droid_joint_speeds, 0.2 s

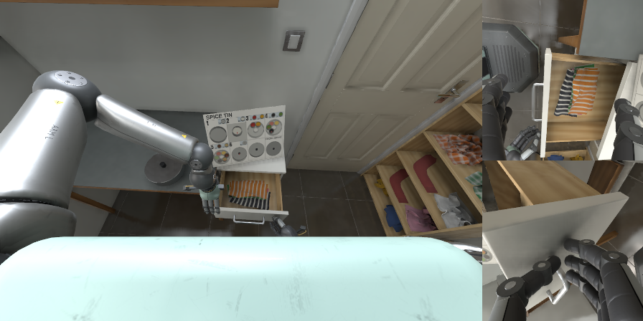R joints 14 41 -113 77 55 -9 -122, 299 -180 698, 71 42 -57, -52 -24 -82, 4, tips 0 -11 145, 23 10 147, 0 10 147, -23 10 147. L joints 91 22 -128 123 -58 -26 4, 367 116 922, 13 0 -99, 99 -3 13, 126, tips 0 76 145, 23 -74 147, 0 -74 147, -23 -74 146. Torso joints 881. Base. Head 0 58. Camera 120 0 1594, 53 0 -85, 0 -100 0

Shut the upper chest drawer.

[0.09, -0.11, 0.00, -0.14, 0.04, -0.11, 0.20, 0.97, 0.000, 0.000, 0.000, 0.000, 0.000, 0.000, 0.000, 0.000, 0.000, 0.000, 0.000, 0.000, 0.00, 0.00, 0.00, 0.00, 0.00, -0.01, 0.00, 0.00, 0.000, 0.000, 0.000, 0.000, 0.000, 0.000, 0.000, 0.000, 0.000, 0.000, 0.000, 0.000, 0.002, 0.002, 0.000, 0.00, 0.00, 0.00]
